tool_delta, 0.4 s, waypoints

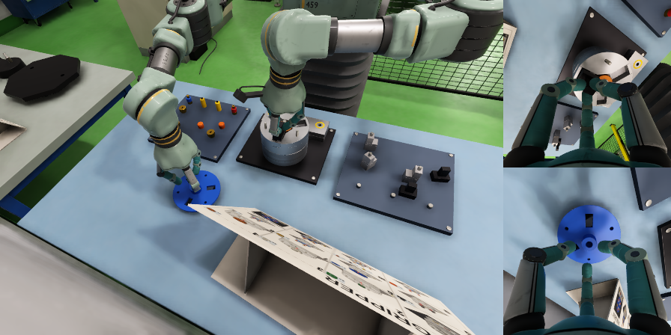R -211 528 378, 0 100 0, 100 0 9, 39, tips 0 -28 147, 24 14 147, -24 14 147. L 23 455 467, -7 99 15, -57 -16 80, 8, tips 0 13 145, 9 -5 144, -11 -6 146. Base. Camera 590, -8 79 60, 99 10 0

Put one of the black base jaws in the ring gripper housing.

R500500500500500500501t500500500i500500500m500500500 L501498503499499500492t500489494i490506494m512511492 B500500500
